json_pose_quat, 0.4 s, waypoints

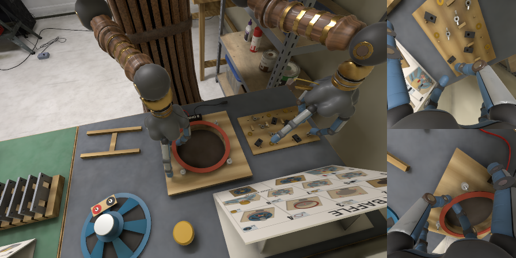R 518 -132 49, -1 5 -100, 43 90 4, 8, tips 0 -13 178, 116 0 177, 0 15 179, -116 0 177. L 671 294 103, -1 0 -100, -100 -6 1, 28, tips 0 24 179, 146 0 158, 0 -24 179, -146 0 157. Base. Camera 860 -173 621, -53 18 -83, 39 92 -4
{"right": {"position": [0.518, -0.132, 0.049], "rotation": [0.009, -0.222, -0.975, -0.022], "gripper": 0.008, "thumb": [0.000, -0.013, 0.178], "index": [0.116, 0.000, 0.177], "middle": [0.000, 0.015, 0.179], "ring": [-0.116, 0.000, 0.177]}, "left": {"position": [0.671, 0.294, 0.103], "rotation": [0.002, 0.727, -0.687, -0.002], "gripper": 0.028, "thumb": [0.000, 0.024, 0.179], "index": [0.146, 0.000, 0.158], "middle": [0.000, -0.024, 0.179], "ring": [-0.146, 0.000, 0.157]}, "base": [0.000, 0.000, 0.000]}

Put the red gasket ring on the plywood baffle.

{"right": {"position": [0.517, -0.132, 0.037], "rotation": [0.008, -0.222, -0.975, -0.018], "gripper": 0.000, "thumb": [0.000, -0.004, 0.173], "middle": [0.000, 0.001, 0.170]}, "left": {"gripper": 0.029, "index": [0.145, 0.000, 0.158], "middle": [0.000, -0.024, 0.178], "ring": [-0.146, 0.000, 0.158]}}
